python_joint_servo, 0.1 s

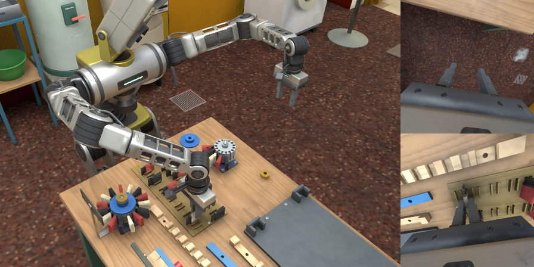R joints 109 11 -128 71 -59 67 138, 528 -80 44, 0 0 -100, -100 2 0, 8. L joints 120 68 -108 86 -79 101 -76, 441 420 186, 0 0 -100, -100 7 0, 50. Torso joints 396. Base. Camera 1052 -566 1010, -54 51 -67, 67 74 2
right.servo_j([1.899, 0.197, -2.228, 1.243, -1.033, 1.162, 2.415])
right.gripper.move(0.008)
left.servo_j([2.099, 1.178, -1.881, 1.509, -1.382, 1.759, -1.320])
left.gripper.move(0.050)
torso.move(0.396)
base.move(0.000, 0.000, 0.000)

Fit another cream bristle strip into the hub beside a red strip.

right.servo_j([1.952, 0.201, -2.194, 1.274, -1.019, 1.211, 2.373])
right.gripper.move(0.000)
left.servo_j([2.099, 1.179, -1.881, 1.510, -1.382, 1.759, -1.321])
